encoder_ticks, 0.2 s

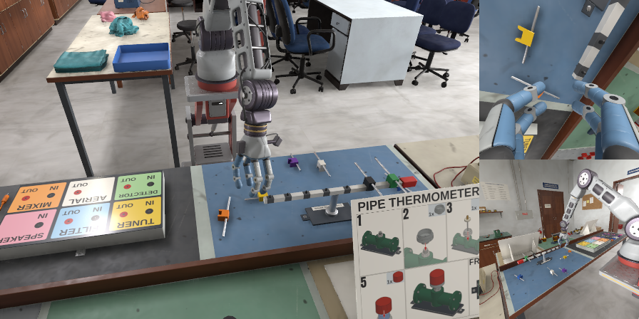R joints -4 42 106 -24 18 3, 815 15 77, 27 -11 -96, 89 41 21, 42, tips 18 -29 147, 18 29 147, -18 29 147, -18 -29 147. Torso joints 538. Base. Camera 1507 -142 681, -80 14 -59, 18 98 0
1998,2521,3257,1770,2257,2084,42,18,-29,147,18,29,147,-18,29,147,-18,-29,147,538,0,0,2048

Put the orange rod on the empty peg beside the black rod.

2048,2569,3185,1926,2362,2127,42,18,-29,147,18,28,146,-18,28,147,-18,-29,147,538,0,0,2048
